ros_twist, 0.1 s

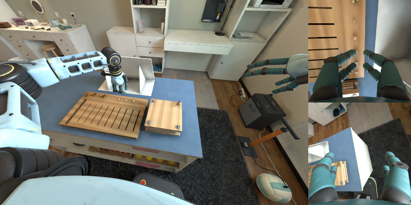R 554 -283 1092, 51 27 -82, -7 -93 -35, 112, tips 19 -66 131, 19 66 131, -19 66 131, -19 -66 131. L 520 348 895, 10 7 -99, 99 9 11, 16, tips 18 16 131, 19 -16 131, -19 -16 131, -19 17 131. Base. Head 17 50. Camera 127 22 1331, 62 19 -76, 29 -96 0

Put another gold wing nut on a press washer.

right_twist: {linear: {x: 0.000, y: 0.000, z: 0.000}, angular: {x: 0.00, y: 0.00, z: 0.00}}
right_gripper: {position: 0.112}
right_thumb: {thumb_x: 0.000, thumb_y: 0.000, thumb_z: 0.000}
right_index: {index_x: 0.000, index_y: 0.000, index_z: 0.000}
right_middle: {middle_x: 0.000, middle_y: 0.000, middle_z: 0.000}
right_ring: {ring_x: 0.000, ring_y: 0.000, ring_z: 0.000}
left_twist: {linear: {x: -0.032, y: 0.259, z: -0.067}, angular: {x: -0.14, y: 0.12, z: 0.67}}
left_gripper: {position: 0.016}
left_thumb: {thumb_x: 0.000, thumb_y: 0.000, thumb_z: 0.000}
left_index: {index_x: 0.000, index_y: 0.000, index_z: 0.000}
left_middle: {middle_x: 0.000, middle_y: 0.000, middle_z: 0.000}
left_ring: {ring_x: 0.000, ring_y: 0.000, ring_z: 0.000}
cmd_vel: {linear: {x: 0.000, y: 0.000}, angular: {z: 0.00}}
head: {pan: 0.00, tilt: 0.00}
